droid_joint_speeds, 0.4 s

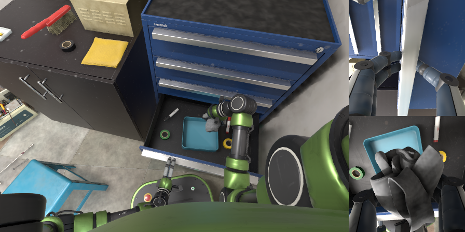R joints 19 -11 122 39 -99 104, 414 -267 228, 10 -5 -99, -41 -91 1, 24, tips 0 -20 146, 12 21 147, -12 21 146. L joints -88 -26 92 -52 -55 91, 283 -34 120, 91 -41 -7, -6 3 -100, 13, tips 0 15 144, 12 -15 145, -12 -15 145. Torso joints 351. Base. Camera 94 -12 979, 46 -8 -89, -18 -98 0

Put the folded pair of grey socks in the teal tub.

[-0.21, 0.09, -0.61, -0.03, 0.44, -0.18, 0.82, 0.000, 0.000, 0.000, 0.000, 0.000, 0.000, 0.000, 0.000, 0.000, 0.00, 0.00, 0.00, 0.00, 0.00, 0.00, 1.00, 0.000, 0.000, 0.000, 0.000, 0.000, 0.000, 0.000, 0.000, 0.000, 0.000, 0.000, 0.000, 0.000]
